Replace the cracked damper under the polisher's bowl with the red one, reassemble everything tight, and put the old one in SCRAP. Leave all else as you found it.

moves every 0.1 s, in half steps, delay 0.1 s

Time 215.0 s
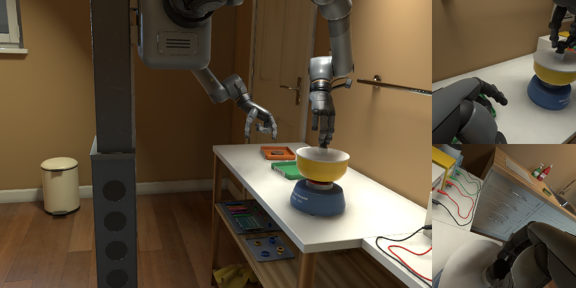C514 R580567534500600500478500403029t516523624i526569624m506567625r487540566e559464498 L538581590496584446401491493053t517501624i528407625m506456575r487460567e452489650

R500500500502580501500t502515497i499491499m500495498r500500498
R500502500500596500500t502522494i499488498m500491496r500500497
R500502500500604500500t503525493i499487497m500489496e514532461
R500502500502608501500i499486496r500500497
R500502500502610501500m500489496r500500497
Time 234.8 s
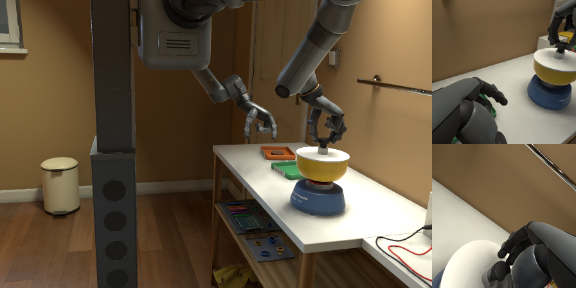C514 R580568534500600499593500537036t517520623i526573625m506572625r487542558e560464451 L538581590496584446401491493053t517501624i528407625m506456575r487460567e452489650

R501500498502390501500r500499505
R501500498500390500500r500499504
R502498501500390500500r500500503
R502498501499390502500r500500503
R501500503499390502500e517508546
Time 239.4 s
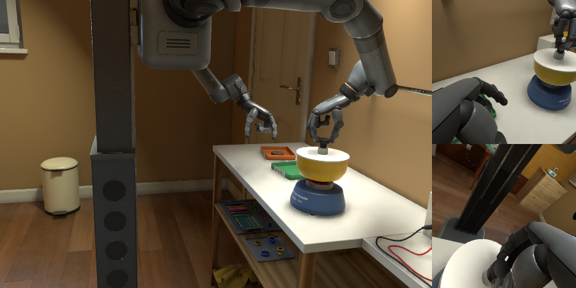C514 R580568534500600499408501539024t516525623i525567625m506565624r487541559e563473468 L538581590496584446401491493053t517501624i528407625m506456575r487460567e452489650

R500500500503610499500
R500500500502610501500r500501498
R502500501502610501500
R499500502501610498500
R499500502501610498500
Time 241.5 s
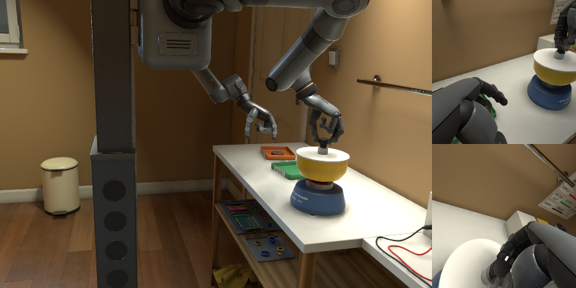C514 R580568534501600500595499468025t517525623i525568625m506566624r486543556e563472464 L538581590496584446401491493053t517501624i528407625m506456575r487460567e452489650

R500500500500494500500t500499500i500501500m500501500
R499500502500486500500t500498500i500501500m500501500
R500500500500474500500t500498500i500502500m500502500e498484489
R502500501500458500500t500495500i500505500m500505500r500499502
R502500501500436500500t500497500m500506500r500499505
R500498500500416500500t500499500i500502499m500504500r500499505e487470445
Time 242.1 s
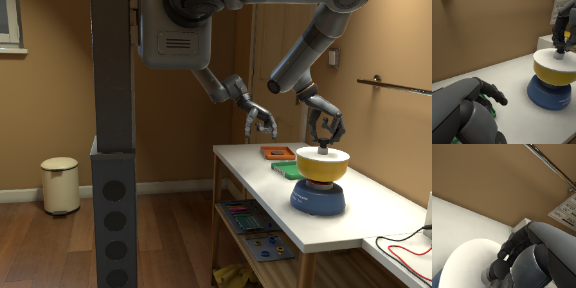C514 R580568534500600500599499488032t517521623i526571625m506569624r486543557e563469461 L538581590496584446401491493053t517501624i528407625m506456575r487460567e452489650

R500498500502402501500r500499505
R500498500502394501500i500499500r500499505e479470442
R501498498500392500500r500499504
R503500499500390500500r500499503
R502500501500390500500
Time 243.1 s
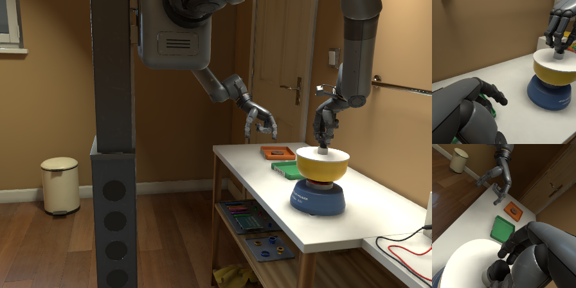C514 R580568534501600500475500597036t517520623i526573625m506573624r487540566e560462452 L538581590496584447401491493053t517501624i528407625m506456575r487460567e452489650

R501498503499392502500
R501500503500392500500e512534586
R501500503498392499500
R498498503498390499500
R499498504498390499500e494526583 L499498502e501500498
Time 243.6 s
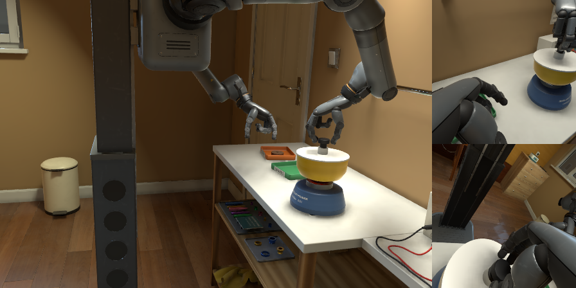C514 R580568533501600500404500529036t517520623i526573625m506573624r487540566e563469473 L538581590496584446401491493053t517501624i528407625m506456575r487460567e452489650

R498500503497392501500 Le503496499
R499500502497392501500
R501498503498394499500
R499500502498406499500
R499500502500426500500
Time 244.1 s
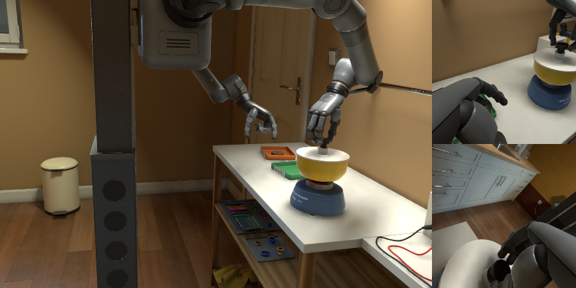C514 R580568533500600500426500433036t517520623i526573625m506573624r487540566e561471493 L538581590496584446401491493053t517501624i528407625m506456575r487460567e452489650

R499498502500460500500
R499498502500488500500
R500500500500498500500 L501500498
hold
Rt500502500i500496500m500498500
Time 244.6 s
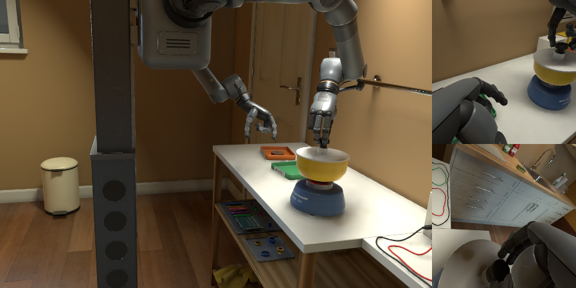C514 R580568533500600500454500411036t517520623i526573625m506573624r487540566e560467496 L538581590496584446401491493053t517501624i528407625m506456575r487460567e452489650

R499500502t500504500i499494500m500495500
R499502502500502500500t500504500
R500502500500506500500t500504500i499494500m500495500
R500502500500510500500t500498500i500499499m500495500
R500502500500520500500t500498500m500495500
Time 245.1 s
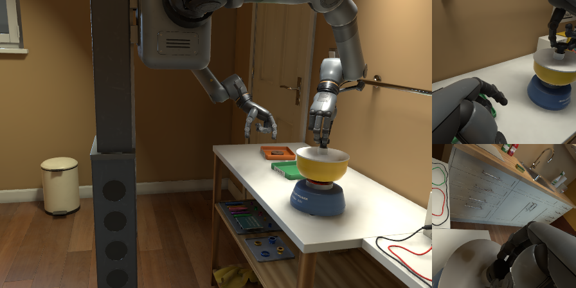C514 R580568534500600500452500412028t517523623i525568625m506568624r487540566e560468496 L538581590496584446401491493053t517501624i528407625m506456575r487460567e452489650

R500502500500534500500t501506499i500494499m500498499
R501500503501554498500t502521495i499487497m500492496r500500498
R502500501501570498500t502527492i499485496m500489495r500500497
R502500501502576501500t502524493i499485496
R500500500502574501500t503524493i499484496r500500497
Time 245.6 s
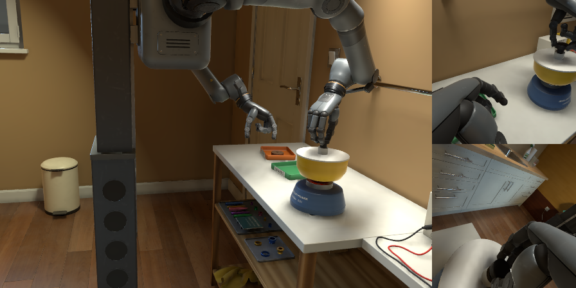C514 R580568534501600500417500445024t516525623i525567625m506565624r487540564e562473489 L538581590496584446401491493053t517501624i528407625m506456575r487460567e452489650

R500500500502564501500r500500497
R500500500500550500500t504527491i499483495m500488495
R502500501500528500500t504524493i499485495m500489496r500500497
hold
Rm500490496r500501497
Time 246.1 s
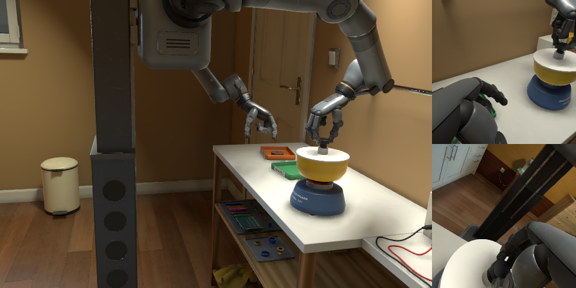C514 R580568534500600499401500486024t515525623i525566625m506565624r487540560e563474482 L538581590496584447401491493053t517501624i528407625m506456575r487460567e452489650

Rt505528491i499483495m500488495
R500500500500504500500t505533488i498480493m500486494r500501498
R500500500500520500500t505534487m500485493r500501499e502492489
R500500500501538498500t505528491i499483494m500488495r500501499
R500500500501546498500t504526492i499484495m500489496r500501499
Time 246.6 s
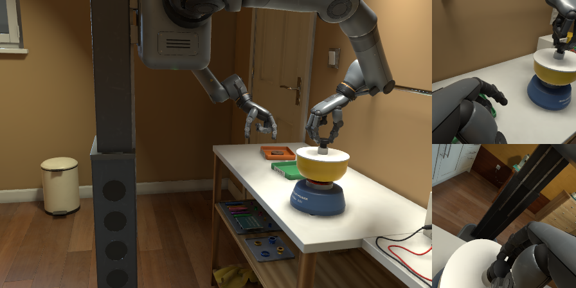C514 R580568534500600499400500494024t516525623i525566625m506565624r487542557e563473481 L538581590496584446401491493053t517501624i528407625m506456575r487460567e452489650

R502500501502544501500t504524492m500490496
R502500501502528501500
hold
Rt505528491i499483494m500489495
R500500500500500500500t505531489i498481494m500487495
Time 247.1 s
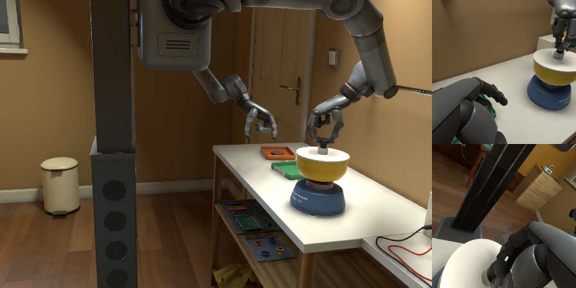C514 R580568534500600500403500523024t516525623i525566625m506565624r486543556e563473473 L538581590496584447401491493053t517501624i528407625m506456575r487460567e452489650

Rt505534487i498479493m500486494
Rt504531489i498481494m500488495
Rt504524492i499484495m500491496
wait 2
R500500500500530500500
R502500501500562500500
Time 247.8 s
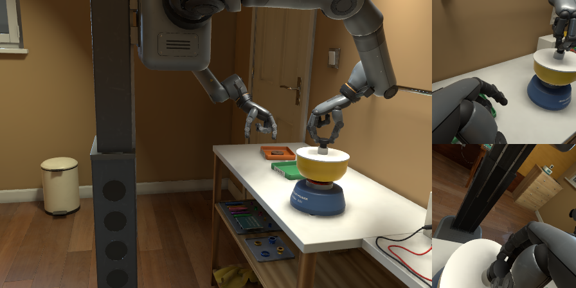C514 R580568534500600500403500526024t517525623i525566625m506564624r486543556e563472471 L538581590496584446401491493053t517501624i528407625m506456575r487460567e452489650

R500500500502574501500
R501500498503568499500
R500500500500542500500
Rt504528491i499482494m500489496
R500500500500502500500t504527491i499483494m500490496
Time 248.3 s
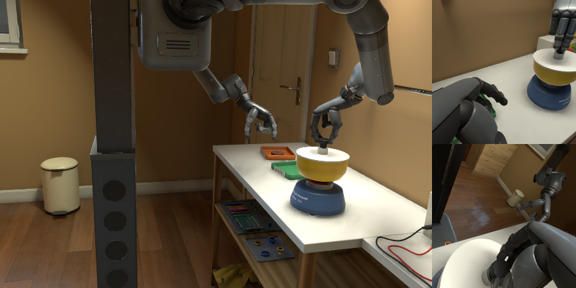C514 R580568534500600500429500571024t517525623i525566625m506565624r486543556e562470460 L538581590496584447401491493053t517501624i528407625m506456575r487460567e452489650

Rt504524493i499484495m500491497
R500500500501504498500
R500500500500530500500
R500500500500558500500
R500500500500572500500
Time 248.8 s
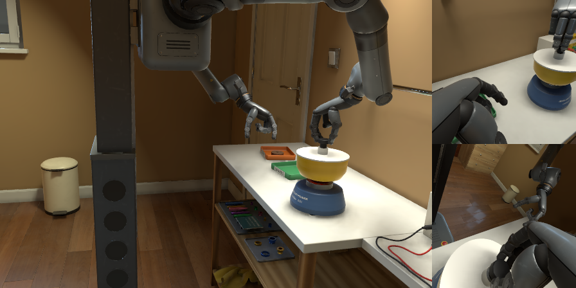C514 R580568534500600500442500582024t517525623i525566625m506564624r486543556e561469454 L538581590496584446401491493053t517501624i528407625m506456575r487460567e452489650

R500500500502568501500
R500500500503542499500t504528491i499483494m500490496
Rt504527491m500491496
R500500500500502500500t504525493i499484495
hold
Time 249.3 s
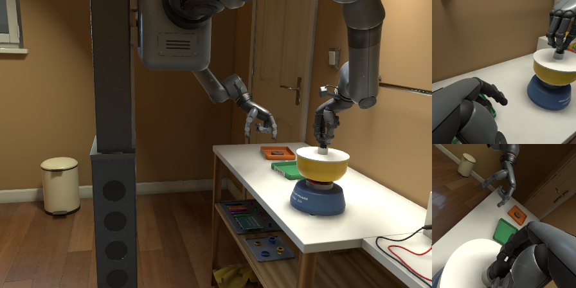C514 R580568534500600500478500598024t516525623i525566625m506564624r486543556e559466448 L538581590496584446401491493053t517501624i528407625m506456575r487460567e452489650

R500500500500504500500t505530490i499482494m500489496
R500500500500530500500t505533488i498480493m500488495
R500500500500558500500t505532488i498481493
R500500500500572500500t505529490i499482494m500490496
R500500500500568500500t505525493i499484495m500492497
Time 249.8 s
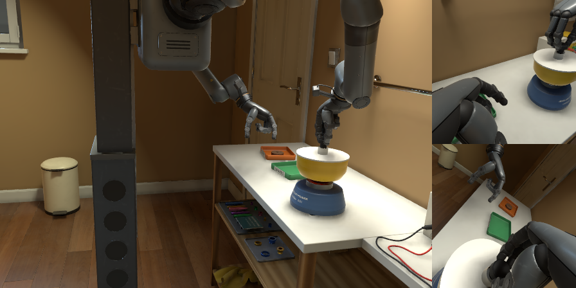C514 R580568534500600500501500600024t516525623i525566625m506564624r486543556e558464447 L538581590496584447401491493053t517501624i528407625m506456575r487460567e452489650

R500500500500542500500t505526491m500491496
Rt506530490i498482494m500489496
R500500500501502498500t507533488i498480493m500487495
Rt507535486i498479492m500486494
Rt507534487
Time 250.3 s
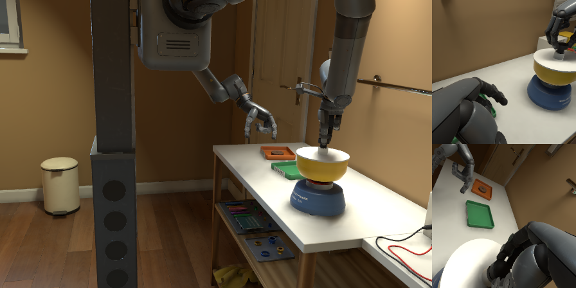C514 R580568534500600500533500594024t516525623i525566625m506565625r486543556e558459448 L538581590496584446401491493053t517501624i528407625m506456575r487460567e452489650

hold
hold
R500500500500522500500
R500500500500542500500
R499500502500548500500
R500500500500544500500e504498512
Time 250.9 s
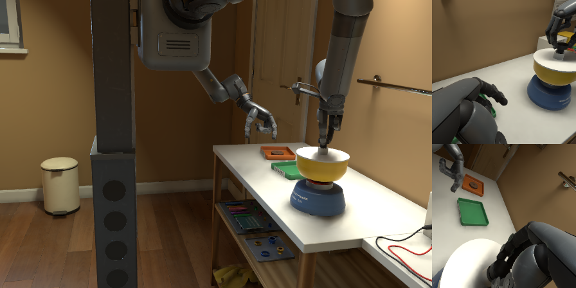C514 R580568534500600500547500588024t515525623i525566625m506565624r486543556e558458450 L538581590496584447401491493053t517501624i528407625m506456575r487460567e452489650

R500500500500528500500
hold
Rt509535486
hold
hold
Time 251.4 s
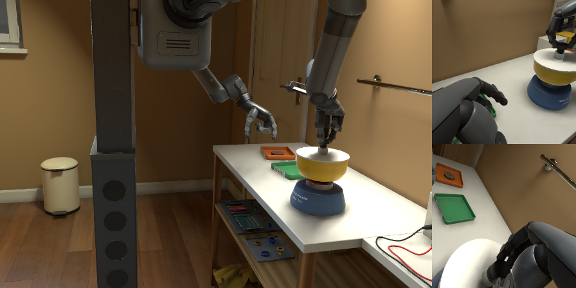C514 R580568534500600500564500577024t514525623i525566625m506565625r486543556e559457451 L538581590496584446401491493053t517501624i528407625m506456575r487460567e452489650

hold
Rt510534486
R502500501
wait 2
R502500501500534500500e503518499
R502500501500564500500e506536499
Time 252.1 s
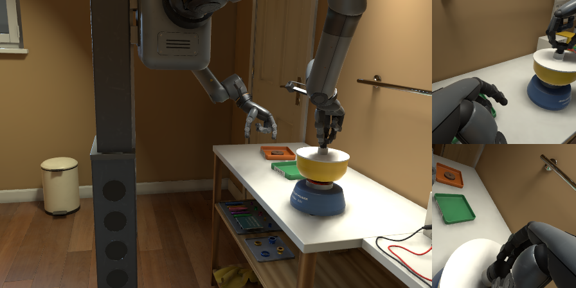C514 R580568534500600500566500575024t515525623i525565625m506564624r486543556e559458451 L538581590496584447401491493053t517501624i528407625m506456575r487460567e452489650

R500500500500574500500
R500502500500570500500
R500502500500546500500t511535486m500487494
hold
hold
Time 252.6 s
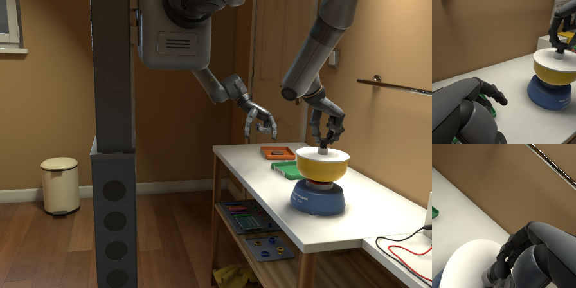C514 R580568534500600500595500531024t513525623i525565624m506565624r486543556e561464454 L538581590496584446401491493053t517501624i528407625m506456575r487460567e452489650

R498500499500516500500
R500500500500530500500
R500502500500536500500t514535486
R499500497500536500500e506508523
R498500499500522500500
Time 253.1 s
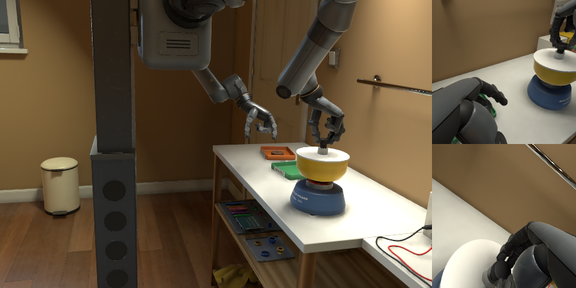C514 R580568534500600500599500515023t511525623i525565624m506565624r486543556e561466457 L538581590496584446401491493053t517501624i528407625m506456575r487460567e452489650

Rt517535486
R498500499500504500500
hold
Rt513527491i499484495m500490496
R500500500t504510498i499495499m500496499
Rt499500500i500501500m500501500
Rt499499500i500501500m500501500
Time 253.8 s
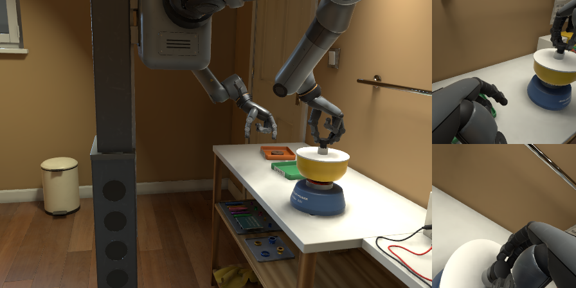C514 R580568534500600500600500507025t513524623i525566625m506566625r486543556e562466459 L538581590496584446401491493053t517501624i528407625m506456575r487460567e452489650

Rt500498500i500502500m500502500
R500496500i500502500m500502500
R500488500t501495500i500505500m500505500r500499502
R500472500t502491500i501511500m500510500r500499505
R499458497t503488500i501515500m500515500r500498507
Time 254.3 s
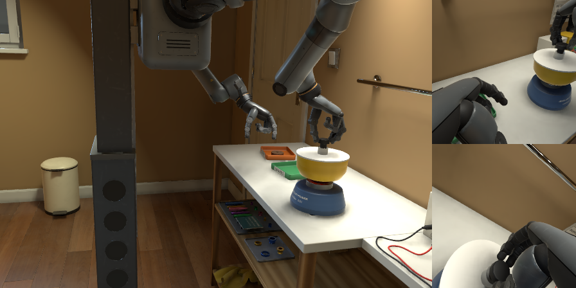C514 R580566534500600500600500505034t513520623i526571625m506570625r487542557e562465458 L538581590496584446401491493053t517501624i528407625m506456575r487460567e452489650

R500450486501500496500t503485501i502517500m500517500r500498506e490464479
R501450470501500491500t502485501i501516500m500517500r500499505
R506460448503500485500t501489500
R508472428505500479500r500500502
R509478416505500475500
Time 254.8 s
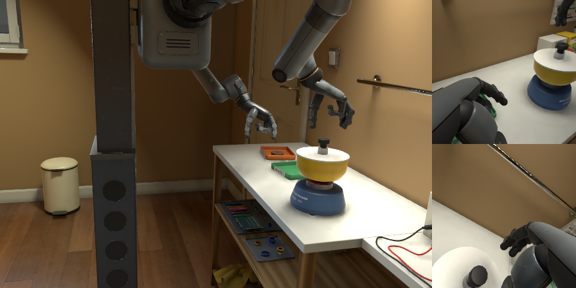C514 R582554526509600502599491505076t517500624i528593625m506593625r487540565e556458445 L538581590496584446401491493053t517501624i528407625m506456575r487460567e452489650

R508480411505500475500r500500501e449524397
R509482409505500475500e435534393
R509484409505502472500e426532399
R509484416504500473500
R506486427503500478500
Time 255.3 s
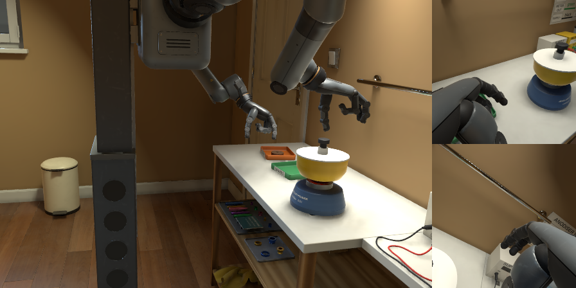C514 R584549504531595506595469504078t517499623i528594625m506594625r487540566e543464423 L538581590496584446401491493053t517501624i528407625m506456575r487460567e452489650

R505492447503500485500e447504457
R505496467502500489500e465508473
R503498485
R502500497
hold
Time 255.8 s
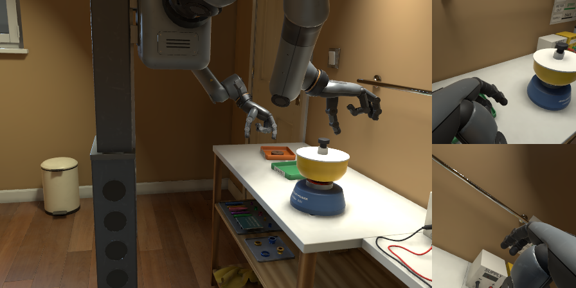C514 R586546491543590509590456503078t517499623i528594625m506594625r487540566e531464413 L538581590496584446401491493053t517501624i528407625m506456575r487460567e452489650

hold
hold
hold
hold
hold
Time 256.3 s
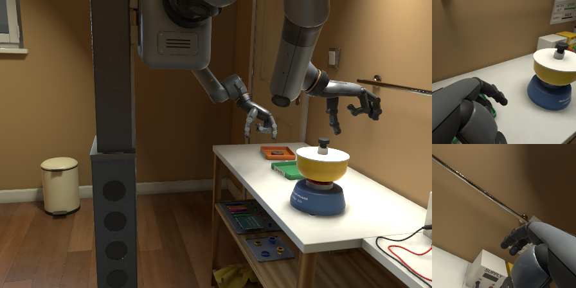C514 R586547492543590509590457503078t517499623i528594625m506594625r487540566e531465413 L538581590496584446401491493053t517501624i528407625m506456575r487460567e452489650

hold
hold
hold
hold
hold
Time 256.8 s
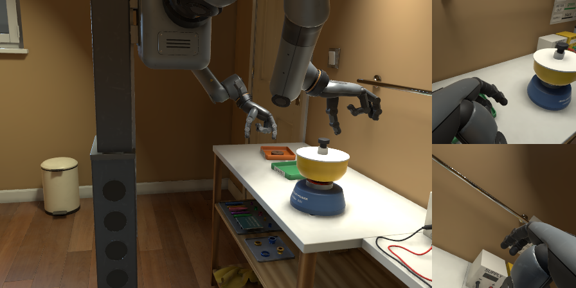C514 R586547492543590508590457503078t517499623i528594625m506594625r487540566e531465413 L538581590496584446401491493053t517501624i528407625m506456575r487460567e452489650

done
